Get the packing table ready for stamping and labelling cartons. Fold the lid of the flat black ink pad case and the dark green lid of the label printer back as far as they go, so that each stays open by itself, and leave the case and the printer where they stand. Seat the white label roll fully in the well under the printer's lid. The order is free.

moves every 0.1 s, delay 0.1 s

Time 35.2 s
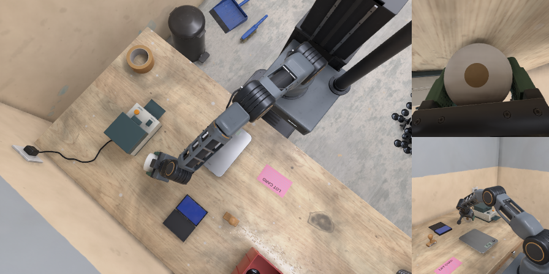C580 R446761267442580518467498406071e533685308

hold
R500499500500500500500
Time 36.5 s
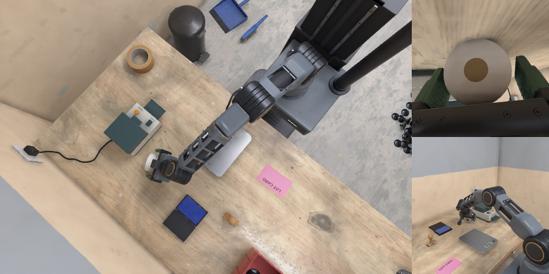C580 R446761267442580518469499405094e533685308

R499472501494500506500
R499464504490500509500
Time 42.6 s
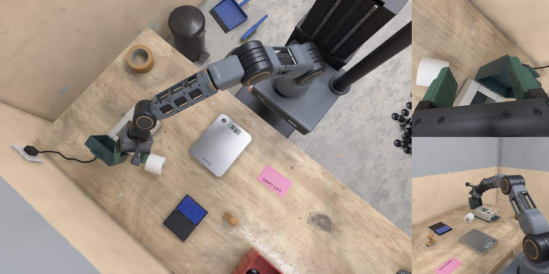C580 R435725268461570440411454504087e530670330

R520532492493510479500
R516534494494511480500
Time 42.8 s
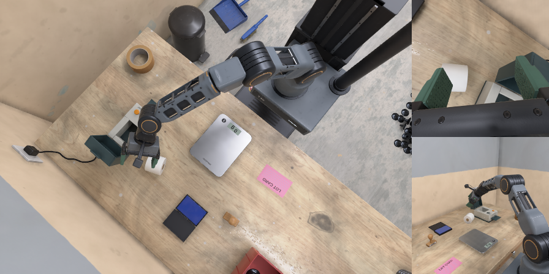C580 R440732266468572438406470513094e530671329

R512532496495510482500
R508527498496509485500
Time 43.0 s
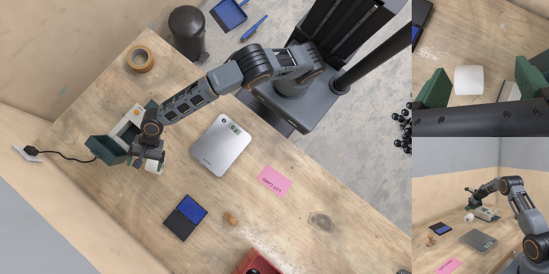C580 R443738265473573437404481520094e529672328

R504519499497507490500
R502512500498504494500
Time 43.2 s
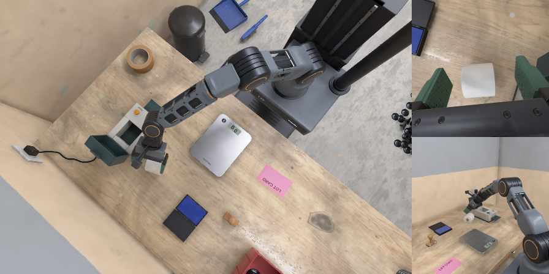C580 R445744264477574437404494527094e528675328

R501506500499502497500
hold
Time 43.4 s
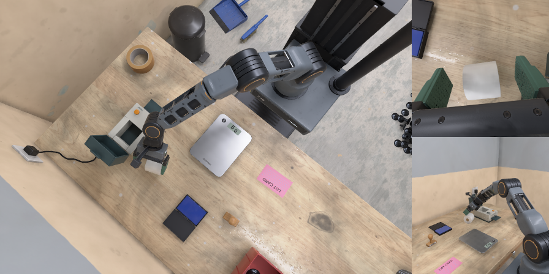C580 R445747264479574436405499531094e527676327

hold
hold
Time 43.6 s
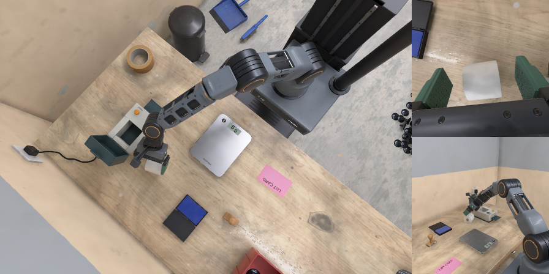C580 R445747264479574436405500532094e527676327

R501505500
R502511499
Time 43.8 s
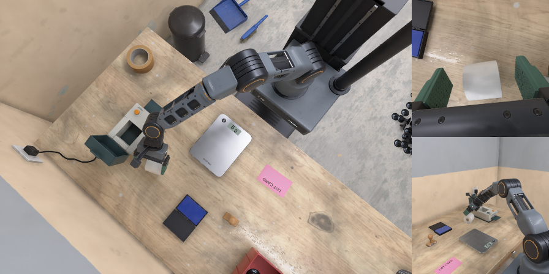C580 R445747264479574436405500531094e527676327

R503514498
R503512499
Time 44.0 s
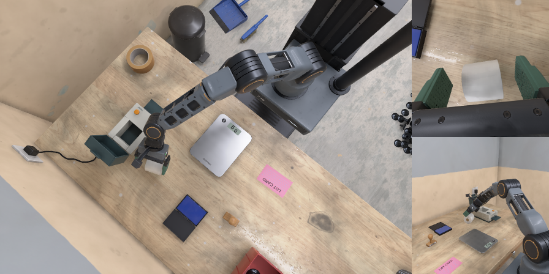C580 R446750264479574436405500531094e526677327

R502506500
R500502500
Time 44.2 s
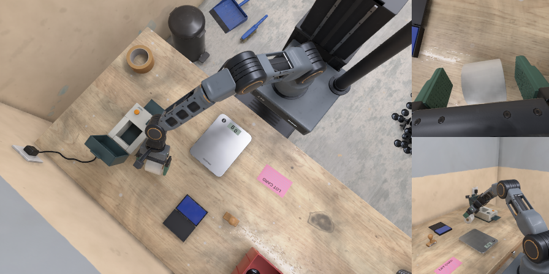C580 R447753264479574436405500531094e526678327

hold
R500500500500500500460
